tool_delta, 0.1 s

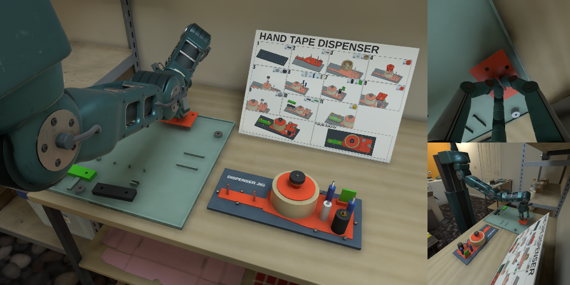R -111 565 834, 4 99 10, 98 -5 17, 1, tips 0 -7 151, 11 6 152, -6 3 151. Base. Camera 614, -1 63 78, 100 1 0

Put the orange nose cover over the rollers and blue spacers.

R502501477500500500502t500512493i479488486m518490486 B500500500
